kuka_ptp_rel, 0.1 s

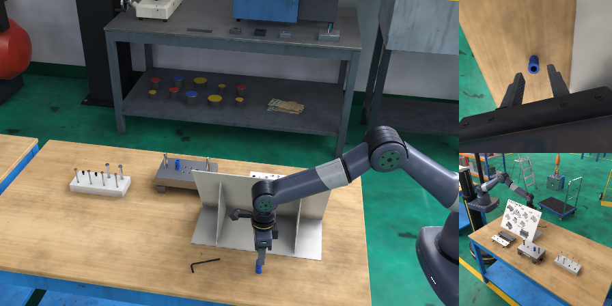R joints 1 64 48 0 69 1, 672 -10 890, -1 0 -100, -4 -100 0, 40. Torso joints 523. Base. Camera 844 1037 1969, -6 -83 -56, -100 6 2

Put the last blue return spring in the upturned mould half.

PTP_REL {A1 -0.04, A2 0.99, A3 -0.22, A4 0.00, A5 -0.78, A6 0.04}
